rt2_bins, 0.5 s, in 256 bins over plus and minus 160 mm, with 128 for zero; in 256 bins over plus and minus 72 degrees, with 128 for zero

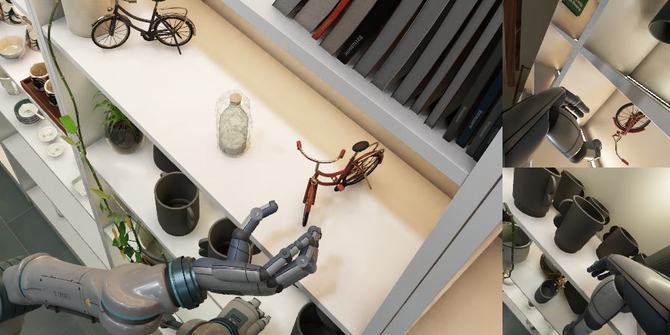R 408 -123 40, 0 0 -100, 100 0 0, 93, tips 15 -10 122, 21 103 119, 4 105 123, -13 105 119, -28 101 98. L 437 -176 469, 95 -1 31, 3 100 -4, 52, tips 15 -14 122, 21 -81 123, 4 -81 123, -13 -82 119, -28 -83 106. Camera 95 -308 1098, 50 29 -82, 58 -81 7

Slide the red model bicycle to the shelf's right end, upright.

0 128 128 128 128 128 128 0 128 128 128 128 128 128 128 128 128 128 128 128 128 128 128 106 126 128 128 128 128 112 128 128 128 128 128 128 128 128 128 128 128 128 128 128 128
